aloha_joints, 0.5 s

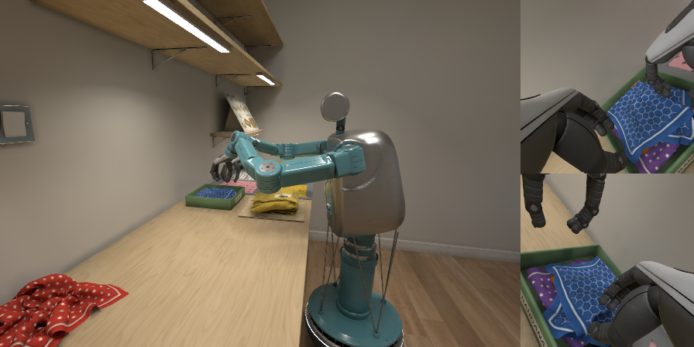R joints 92 24 -68 84 58 -70 37, 659 -58 884, -2 10 -99, 93 37 2, 28, tips 15 26 124, 21 68 125, 4 70 125. L joints 91 25 -60 89 53 -82 48, 653 81 927, 0 -14 -99, -99 16 -2, 37, tips 15 -21 124, 21 -73 125, 4 -73 125. Torso joints 169. Base. Camera 251 1206 1220, 19 -96 -22, -98 -20 1
[1.596, 0.436, -1.047, 1.560, 0.920, -1.427, 0.844, 0.38, 0.015, -0.021, 0.124, 0.021, -0.073, 0.125, 0.004, -0.073, 0.125, 1.601, 0.419, -1.182, 1.465, 1.019, -1.223, 0.640, 0.29, 0.015, 0.026, 0.124, 0.021, 0.068, 0.125, 0.004, 0.070, 0.125, 0.169, 0.000, 0.000, 0.000]

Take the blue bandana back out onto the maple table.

[1.596, 0.436, -1.047, 1.561, 0.920, -1.427, 0.844, 0.38, 0.015, -0.021, 0.124, 0.021, -0.073, 0.125, 0.004, -0.072, 0.125, 1.511, 0.415, -1.211, 1.439, 0.947, -1.133, 0.625, 0.34, 0.015, 0.024, 0.124, 0.021, 0.071, 0.126, 0.004, 0.071, 0.125, 0.169, 0.000, 0.000, 0.000]
